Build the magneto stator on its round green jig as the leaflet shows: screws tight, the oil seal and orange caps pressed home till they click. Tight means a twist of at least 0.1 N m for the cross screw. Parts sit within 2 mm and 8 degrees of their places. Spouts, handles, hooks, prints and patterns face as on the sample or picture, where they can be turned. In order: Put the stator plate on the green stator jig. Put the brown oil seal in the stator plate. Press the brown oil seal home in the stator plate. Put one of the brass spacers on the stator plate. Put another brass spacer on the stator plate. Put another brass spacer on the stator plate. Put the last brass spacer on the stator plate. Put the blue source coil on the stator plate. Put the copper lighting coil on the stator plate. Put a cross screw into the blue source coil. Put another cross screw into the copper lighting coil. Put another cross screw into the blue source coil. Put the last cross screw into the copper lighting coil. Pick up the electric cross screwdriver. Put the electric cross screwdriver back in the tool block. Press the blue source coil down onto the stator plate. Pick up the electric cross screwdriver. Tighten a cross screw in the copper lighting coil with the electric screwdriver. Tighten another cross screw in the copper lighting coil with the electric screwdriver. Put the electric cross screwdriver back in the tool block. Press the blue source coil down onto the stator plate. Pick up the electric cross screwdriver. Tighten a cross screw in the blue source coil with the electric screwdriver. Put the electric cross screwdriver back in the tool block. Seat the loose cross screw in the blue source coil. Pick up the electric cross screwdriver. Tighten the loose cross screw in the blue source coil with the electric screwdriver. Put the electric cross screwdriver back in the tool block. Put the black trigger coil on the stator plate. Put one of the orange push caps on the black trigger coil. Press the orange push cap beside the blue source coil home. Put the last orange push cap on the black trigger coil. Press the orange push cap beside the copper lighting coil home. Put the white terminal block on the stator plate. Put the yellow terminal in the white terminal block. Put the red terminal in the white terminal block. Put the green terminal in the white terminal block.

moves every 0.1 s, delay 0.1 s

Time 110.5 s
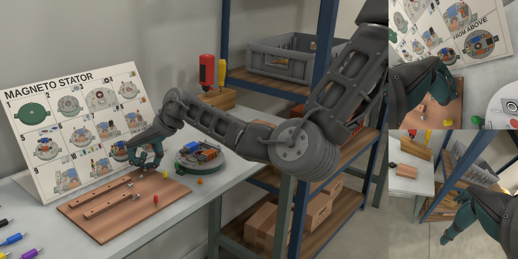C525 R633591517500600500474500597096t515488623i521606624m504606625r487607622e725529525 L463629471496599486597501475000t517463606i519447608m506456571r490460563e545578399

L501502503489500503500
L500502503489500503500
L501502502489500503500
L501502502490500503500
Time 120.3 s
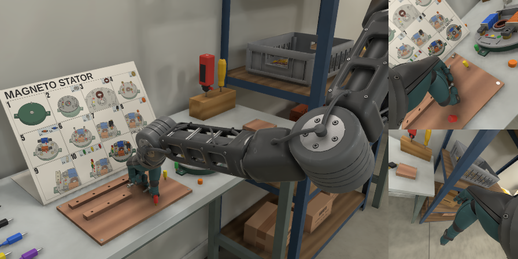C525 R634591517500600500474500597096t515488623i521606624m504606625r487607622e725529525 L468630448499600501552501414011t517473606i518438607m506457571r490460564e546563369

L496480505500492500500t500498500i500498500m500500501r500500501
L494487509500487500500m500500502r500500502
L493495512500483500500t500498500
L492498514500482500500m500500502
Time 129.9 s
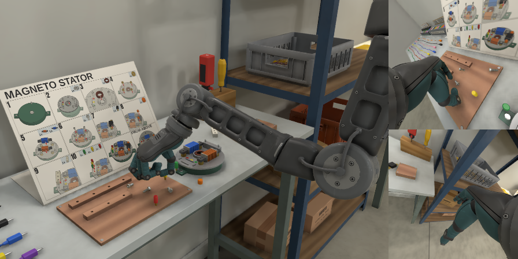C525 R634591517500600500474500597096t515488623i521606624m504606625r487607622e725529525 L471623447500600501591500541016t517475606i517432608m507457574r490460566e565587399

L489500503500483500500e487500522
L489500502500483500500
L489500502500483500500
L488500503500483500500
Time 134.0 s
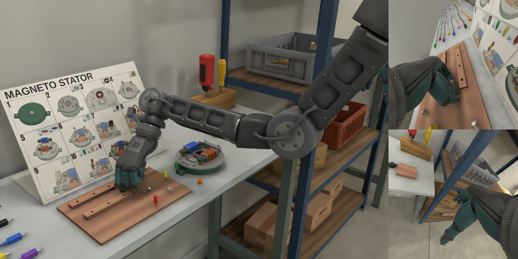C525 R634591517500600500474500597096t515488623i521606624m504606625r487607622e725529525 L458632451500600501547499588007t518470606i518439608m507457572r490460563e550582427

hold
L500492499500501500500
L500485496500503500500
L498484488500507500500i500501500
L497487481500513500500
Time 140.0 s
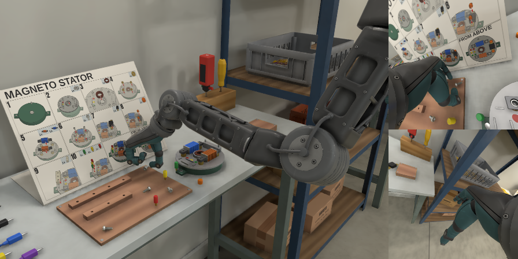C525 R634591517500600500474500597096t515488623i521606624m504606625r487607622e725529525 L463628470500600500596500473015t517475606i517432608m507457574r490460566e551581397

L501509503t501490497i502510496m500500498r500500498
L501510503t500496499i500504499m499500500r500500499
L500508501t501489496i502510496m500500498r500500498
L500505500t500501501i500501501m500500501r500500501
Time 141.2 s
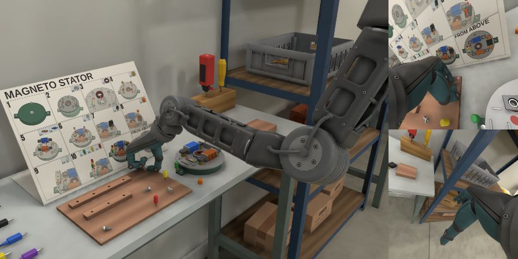C525 R633591517500600500474500597096t515488623i521606624m504606625r487607622e725529525 L463631471500600500596500473002t518466606i518440608m506457574r490460566e551581399

Li501505500
Lt500499500i501505500
Lt500502499i500501499m500500499r500500499
Lm500500498r500500498
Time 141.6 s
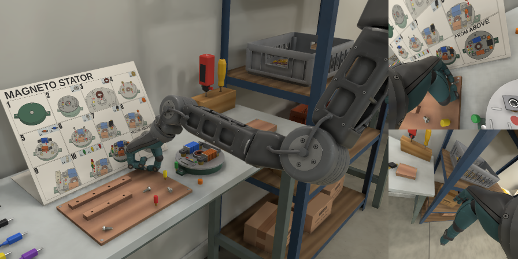C525 R633591517500600500474500597096t515488623i521606624m504606625r487607622e725529525 L463631471500600500596500473001t518466607i519444608m506457574r490460566e551581399

Lt500501499
Lt500498500i500501500m500500498r500500498
Lt500498500
hold
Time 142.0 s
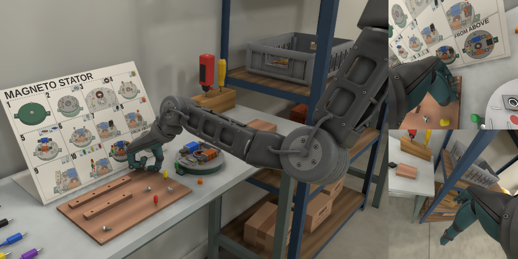C525 R634591517500600500474500597096t515488623i521606624m504606625r487607622e725529525 L463632471500600500596500473001t518467606i519444607m507457572r490460564e551581399

hold
hold
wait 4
L500494500
L500488500
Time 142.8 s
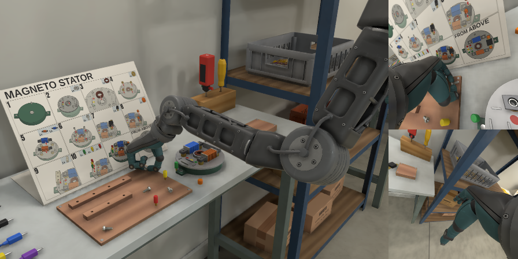C525 R634591517500600500474500597096t515488623i521606624m504606625r487607622e725529525 L464631471500600500596500473001t518466606i519443608m507457572r490460563e551581399

L499485500i500502499
L499487500
L500492500
hold
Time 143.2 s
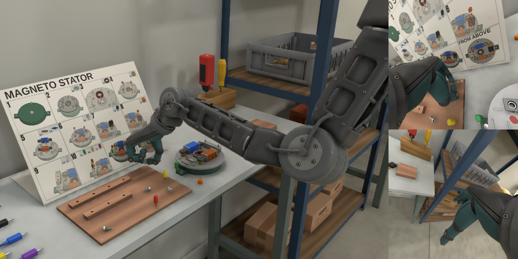C525 R634591517500600500474500597096t515488623i521606624m504606625r487607622e725529525 L463626471500600500596500473001t518466606i519444608m507457572r490460563e551581398

L500500500
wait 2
L501487501500501501500
L503475502499502501500
L509469507495504504500e492494494
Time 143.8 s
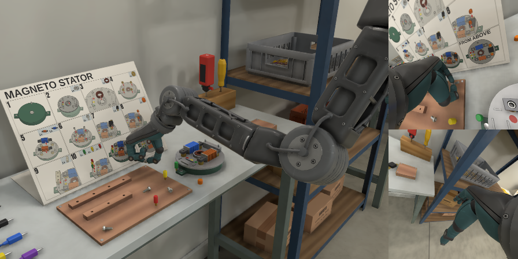C525 R634591517500600500474500597096t515488623i521606624m504606625r487607622e725529525 L464622471499600500596501472001t518466606i519444608m507457571r490460563e550580397

L516472512491507506500
L521481515488509508500
L523489517487510509500
L523495517487511509500
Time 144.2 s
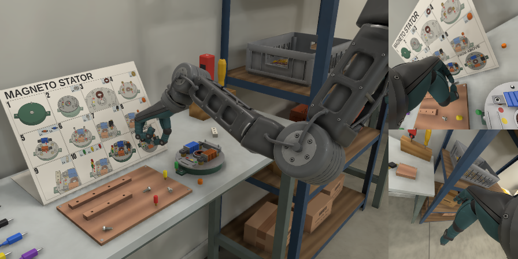C525 R634591517500600500474500597096t515488623i521606624m504606625r487607622e725529525 L470612476488598487592506461001t518466606i519444608m507457571r490460563e547578396

L523499517487511509500
L523501517487511509500
L524501517487511509500
L523501516487510509500
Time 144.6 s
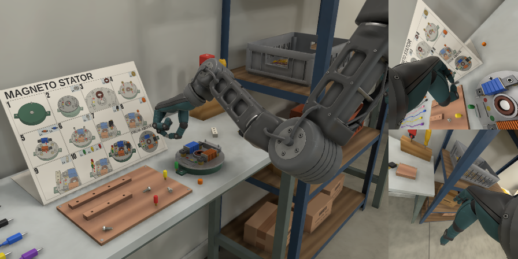C525 R634591517500600500474500597096t515488623i521606624m504606625r487607622e725529525 L480611482472592471583509446001t518466606i519444608m507457571r490460563e545577398

L523501516488510509500
L523501516488511509500
L524502516487511509500
L523504516487510509500e494499513
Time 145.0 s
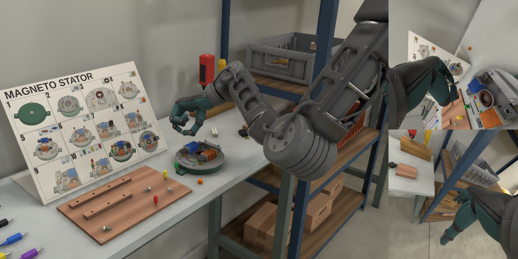C525 R634591517500600500474500597096t515488623i521606624m504606625r487607622e724529525 L488611488457582462574508433001t518466606i519444608m507457571r490460563e544577400

L522508515488510508500
L516514511491508506500
L510519506495504504500
L505515503498502502500
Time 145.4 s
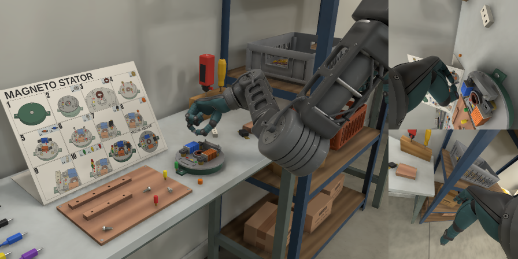C525 R634591517500600500474500597096t515488623i521606624m504606625r487607622e724529525 L496615494441568456563504422001t518466606i519444608m507457571r490460563e543578406

L501506501499501500500
hold
L499499500
hold
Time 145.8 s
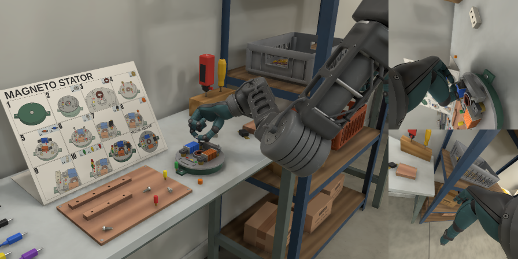C525 R633591517500600500474500597096t515488623i521606624m504606625r487607622e725529525 L497618495440566455562503422001t518466606i519444608m507457571r490460563e544578406

hold
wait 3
L501502500500500502500
L501504500500499503500
L501504500
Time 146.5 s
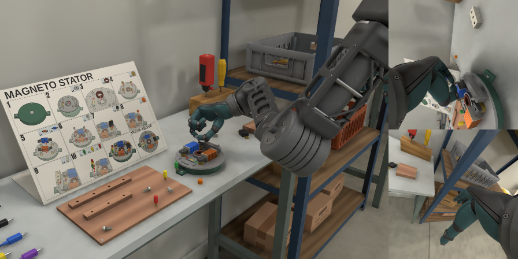C525 R633591517500600500474500597096t515488623i521606624m504606625r487607622e725529525 L497618495439565455562504422001t518466606i519444608m507457571r490460563e544579407

L500503500499500502500
L500502501495500506500
L501501502492500510500
L503501502491500513500
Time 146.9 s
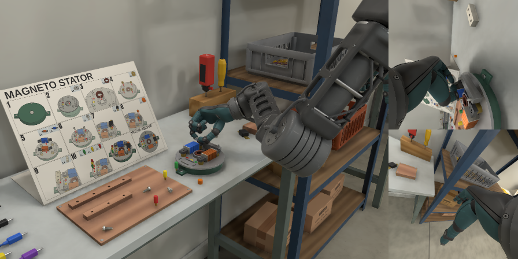C525 R633591517500600500474500597096t515488623i521606624m504606625r487607622e725529525 L497619495435559452562505422001t518466606i519444608m507457571r490460563e545579409

L503501502491500513500
L502501501491500513500
L502500502491500512500
L502502502493500509500
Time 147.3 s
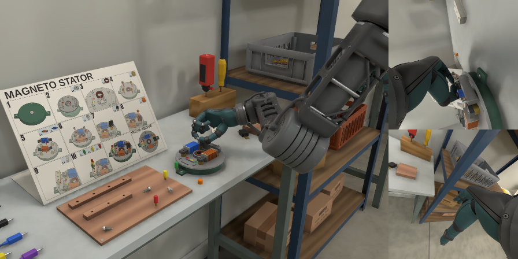C525 R634591517500600500474500597096t515488623i521606624m504606625r487607622e725529525 L498619495426539445561506421001t518466606i519444608m507457571r490460563e546581414

L501502501496500505500
L500501500498500503500
hold
hold
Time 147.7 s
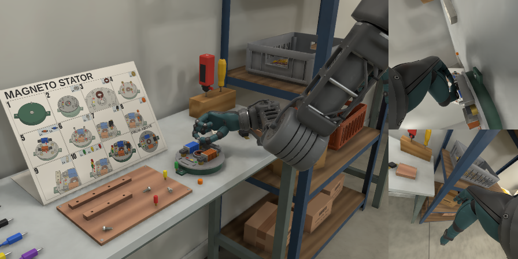C525 R634591517500600500474500597096t515488623i521606624m504606625r487607622e725529525 L498619495423530443561506421001t518466606i519444608m507457571r490460563e547581416

Li500501500
hold
Lt500501500i500499500
Lt500504501i500497500
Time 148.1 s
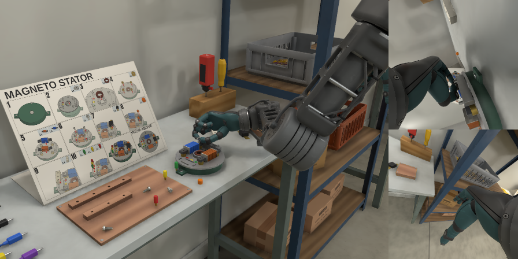C525 R634591517500600500474500597096t515488623i521606624m504606625r487607622e725529525 L498619495423530443561506421001t518466606i519444608m507457571r490460563e547581416

Lt500506501i499495499
Lt500505500i499493500m500500501r500500501
Lt500501499m500500502r500500502
hold
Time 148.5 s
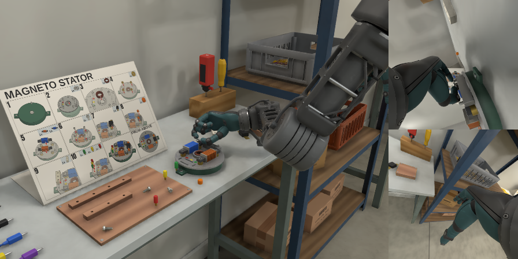C525 R634591517500600500474500597096t515488623i521606624m504606625r487607622e725529525 L498619495423530443561506421010t517472607i518438608m507457572r490460564e547581416

Lm500500502
Lr500500501
L500498500
L499489498501499499500
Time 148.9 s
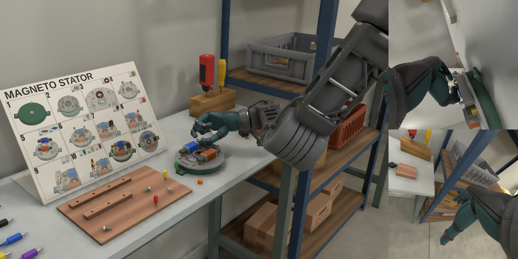C525 R634591517500600500474500597096t515488623i521606624m504606625r487607622e725529525 L498619495423530443561506421009t518471606i518436608m507457574r490460566e547581416

L498479494503496497500
L495479489507492495500
L494486485510489493500
L493493482510488492500e499499492
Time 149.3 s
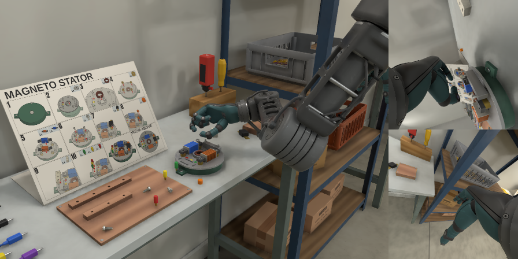C525 R633591517500600500474500597096t515488623i521606624m504606625r487607622e725529525 L497612492430538440567508426009t518471606i518436608m507457574r490460566e546580413

L493496481510487492500e500499493
L492497481511487493500
L492498482511487493500
L493499482511487492500
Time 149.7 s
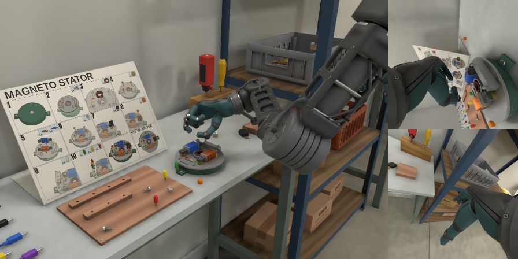C525 R634591517500600500474500597096t515488623i521606624m504606625r487607622e725529525 L494611484447555436581510442009t518471606i518436608m507457574r490460566e546580410

L493498481511487492500
L492498481511487492500
L492499481511488492500
L492499481510488492500
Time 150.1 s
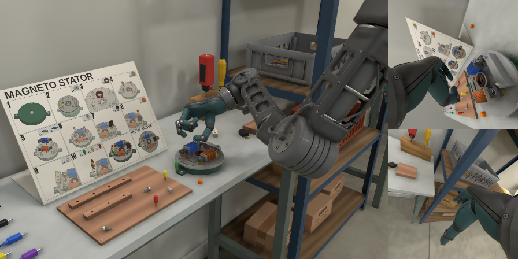C525 R634591517500600500474500597096t515488623i521606624m504606625r487607622e725529525 L492611476467571438591508460009t518471606i518436608m507457574r490460566e549581406

L492499480510487493500
L493499480512487495500
L494499480513488498500
L494498480513488500500
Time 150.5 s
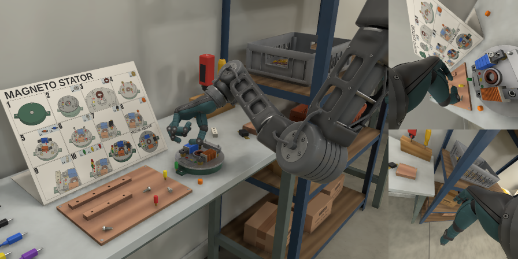C525 R634591517500600500474500597096t515488623i521606624m504606625r487607622e725529525 L489611468484583447597505478009t518471606i518436608m507457574r490460566e553583402

L493499480513487500500
L493499480513487500500
L494499480513487500500
L494500479513488500500
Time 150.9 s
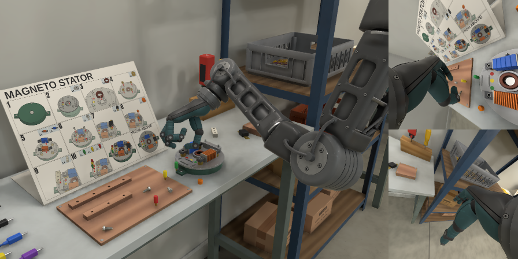C525 R634591517500600500474500597096t515488623i521606624m504606625r487607622e725529525 L487611460493592463600507498009t518471606i518436608m507457574r490460566e560585398

L494500480513488501500
L494502480513487500500
L494505480513487500500
L494510479513488500500e517503492
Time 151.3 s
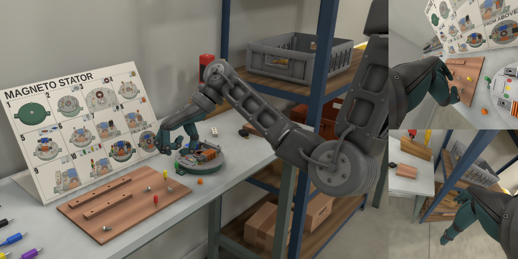C525 R634591517500600500474500597096t515488623i521606624m504606625r487607622e725529525 L485612452498598481598505518009t518471606i518436608m507457574r490460566e567587395

L495515480513488501500e517502491
L496523483511490500500e510498486
L497529489508493500500e506497486
L498528494504496500500e505498492
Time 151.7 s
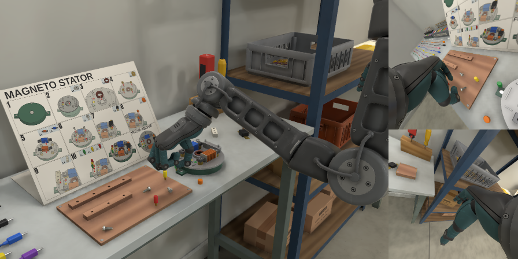C525 R634591517500600500474500597096t515488623i521606624m504606625r487607622e725529525 L483620444500600498594501534009t518471606i518436608m507457574r490460566e572586390

L500524498
L501514500
hold
hold
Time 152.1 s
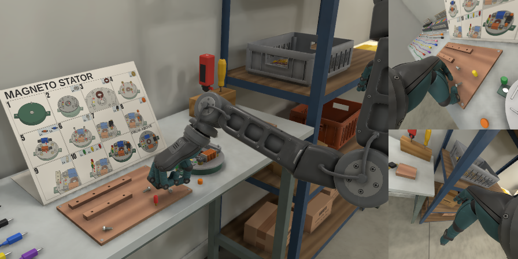C525 R634591517500600500474500597096t515488623i521606624m504606625r487607622e725529525 L483628444500600501593500536009t518471606i518436608m507457574r490460566e573586390

hold
hold
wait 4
L500505502500498500500e497500501
L500510503500496500500e495500502
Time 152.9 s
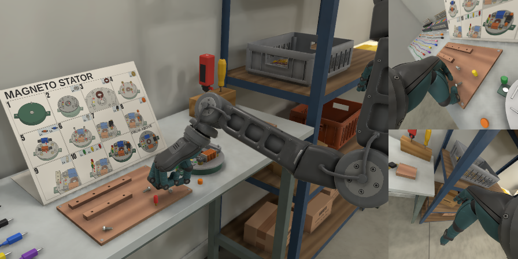C525 R634591517500600500474500597096t515488623i521606624m504606625r487607622e725529525 L482628444500600500593500537009t518471606i518436608m507457574r490460566e573586390

L500511503e497500502
L500510501500498500500e500500501
hold
L500502500
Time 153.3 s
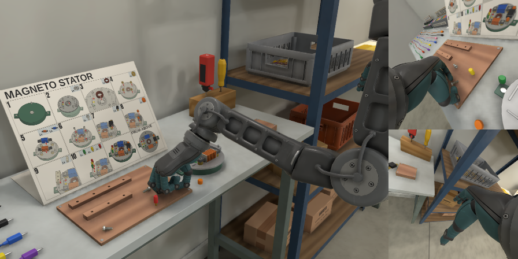C525 R634591517500600500474500597096t515488623i521606624m504606625r487607622e725529525 L482632444500600500591500540009t518471606i518436607m507457574r490460566e572586391

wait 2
Lt500495500i500504500
hold
Li501504500
Lt500498500i500504501
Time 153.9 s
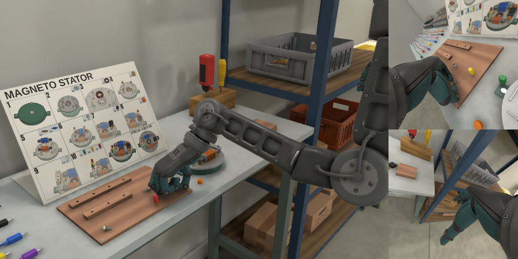C525 R633591517500600500474500597096t515488623i521606624m504606625r487607622e725529525 L482632444500600500591500541004t518467606i518439607m507457574r490460566e572586391

Li500504501
Lt500503500i500504500
Li501505500
Lt500500499i500501499m500500499r500500499
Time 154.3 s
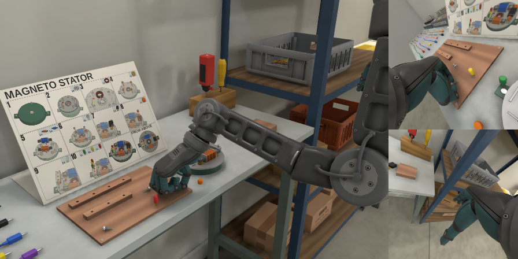C525 R633591517500600500474500597096t515488623i521606624m504606625r487607622e725529525 L482632444500600500591500541002t518467606i518443608m507457574r490460566e572586391

Lm500500498
Lt500497500i500499500r500500498
Lt500499500m500500498
hold
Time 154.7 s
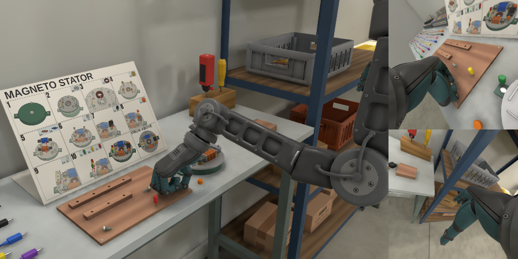C525 R634591517500600500474500597096t515488623i521606624m504606625r487607622e725529525 L482632445500600500591500540001t517466606i519444607m507457572r490460564e572586391

Lr500500499
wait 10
L500494499
L500488499
L499485500t500499500i500501500
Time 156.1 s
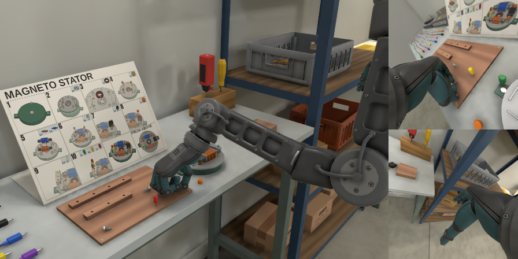C525 R634591517500600500474500597096t515488623i521606624m504606625r487607622e725529525 L482631444500600500591500541001t517466606i519443608m507457571r490460563e572586390

L500487501
L500492501
hold
hold
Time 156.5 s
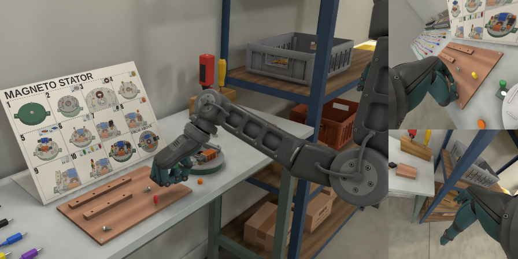C525 R634591517500600500474500597096t515488623i521606624m504606625r487607622e725529525 L482626444500600500591500540001t517466606i519443608m507457571r490460563e571586390

hold
L500488500
L501476501499502500500
L503469506496506500500
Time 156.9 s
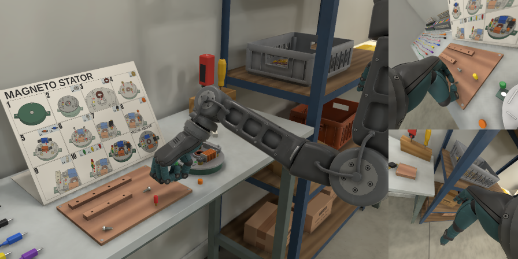C525 R634591517500600500474500597096t515488623i521606624m504606625r487607622e725529525 L483621445500600500592500539001t517466606i519443608m507457571r490460563e571586390

L506471511493510500500e485495496
L510478515491513500500
L511487517490514499500
L512494518490515499500
